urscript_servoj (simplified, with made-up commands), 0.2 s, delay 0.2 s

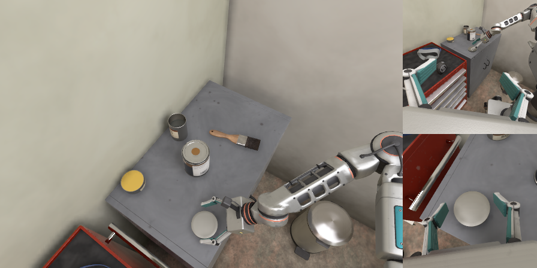R joints 65 102 -85 133 -147 40 41, 486 -483 40, 72 7 -69, 10 -99 0, 109. L joints 47 40 -8 137 -106 93 -38, 395 110 330, 19 -91 -36, -98 -13 -17, 144. Torso joints 297. Camera 458 -296 900, 9 -53 -84, -99 -13 -2
right: servoj([1.1299, 1.7736, -1.4816, 2.3226, -2.5698, 0.6929, 0.7136])
right: rq_move(62)
left: servoj([0.8248, 0.6930, -0.1340, 2.3839, -1.8519, 1.6243, -0.6698])
left: rq_move(0)
set_torso([0.297])

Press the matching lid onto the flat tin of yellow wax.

right: servoj([1.1190, 1.7508, -1.5335, 2.3043, -2.6624, 0.6620, 0.7924])
